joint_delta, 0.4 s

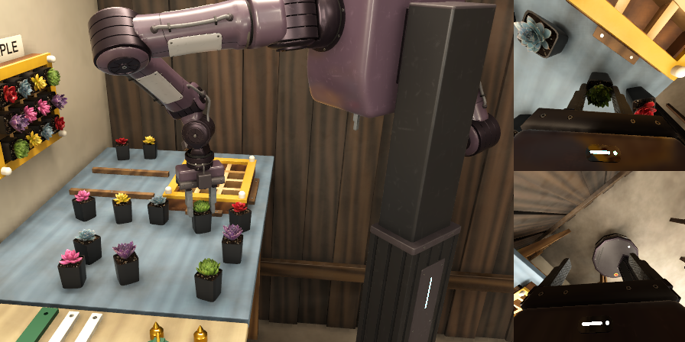R joints -29 6 10 140 24 -114 41, 277 -303 973, 0 0 -100, -93 -36 0, 110. L joints 76 71 -118 120 -54 -23 -62, 302 292 858, 0 0 -100, -23 -97 0, 45. Torso joints 833. Base. Camera -611 787 1411, 74 -54 -40, -58 -81 2

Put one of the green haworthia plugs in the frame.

R500500500499500500499500 L540503535531423527546497 B500500500
